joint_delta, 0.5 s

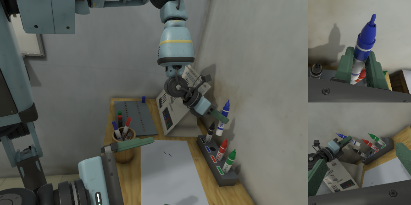R joints 62 -13 -74 59 120 -19 141, 421 332 242, 7 99 -10, 75 -12 -65, 110. L joints -9 106 -40 108 -17 -56 -12, 337 701 196, 63 64 -44, 77 -60 22, 20. Torso joints 487. Base. Camera 563 194 503, -68 55 -49, 58 81 11

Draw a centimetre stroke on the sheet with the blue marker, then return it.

R489496509489503490485500 L458263653365450526185498 T503 B500500500
